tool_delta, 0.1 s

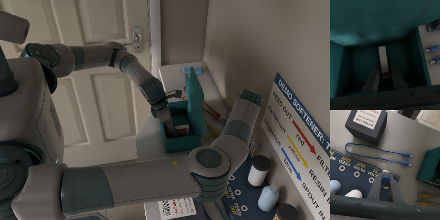R 199 874 671, -22 97 -10, -42 0 91, 19. L 36 946 882, 34 94 6, 18 0 -98, 32. Base. Camera 978, 0 68 73, 100 0 0

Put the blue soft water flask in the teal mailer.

R519505455500497502481 L512498446500499500500 B500500500
